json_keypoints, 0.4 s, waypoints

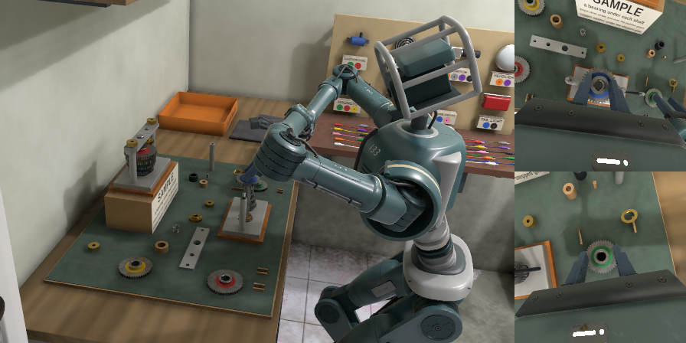R 463 -160 66, 56 7 -83, 13 -99 0, 46. L 435 74 180, 56 7 -83, 13 -99 0, 31. Base. Camera 134 1255 825, 20 -86 -46, -96 -27 8
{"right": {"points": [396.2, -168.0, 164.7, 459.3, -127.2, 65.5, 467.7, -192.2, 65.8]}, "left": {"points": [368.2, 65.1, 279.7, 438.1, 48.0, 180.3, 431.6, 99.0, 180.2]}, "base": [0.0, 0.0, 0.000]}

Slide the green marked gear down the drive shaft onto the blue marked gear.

{"right": {"points": [396.1, -168.0, 164.7, 459.2, -127.2, 65.6, 467.6, -192.2, 65.9]}, "left": {"points": [368.2, 66.1, 274.3, 436.2, 64.6, 174.9, 433.6, 84.4, 174.9]}}
